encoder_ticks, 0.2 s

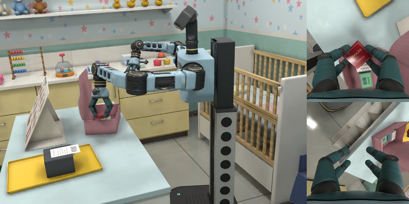R joints 78 95 -66 121 -62 78 136, 395 -301 994, 18 47 -86, 29 81 50, 37, tips 19 -27 131, 19 27 131, -19 27 131, -19 -27 131. L joints 95 28 -90 84 -96 103 45, 529 156 940, 4 25 -97, 98 -17 0, 32, tips 19 24 130, 19 -25 131, -19 -28 131, -19 27 131. Torso joints 629. Base. Camera 246 1601 1481, 1 -95 -32, -100 1 -5
2936,3132,1301,3421,1341,2933,3591,37,19,-27,131,19,27,131,-19,27,131,-19,-27,131,3128,2364,1022,3003,952,3218,2559,32,19,24,130,19,-25,131,-19,-28,131,-19,27,131,629,0,0,2048

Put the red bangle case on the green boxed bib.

2936,3132,1301,3421,1342,2933,3590,37,18,-27,131,19,27,131,-19,27,131,-19,-27,132,3116,2195,1030,2857,967,3221,2659,17,19,12,127,19,-6,125,-19,-10,125,-19,7,125,629,0,0,2048
